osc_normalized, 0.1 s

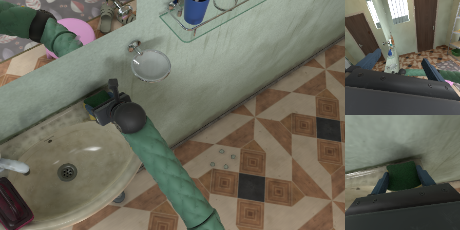R 872 -22 926, 54 55 -64, 71 -70 -1, 72. L 467 75 1486, 64 -77 -7, -72 -56 -42, 110. Camera 198 -239 2083, 50 -1 -87, 14 -99 9

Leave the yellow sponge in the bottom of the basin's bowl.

[-0.037, 0.013, 0.020, 0.004, 0.094, 0.001, -0.27, 0.003, 0.000, -0.001, 0.000, 0.000, 0.000, -1.00]
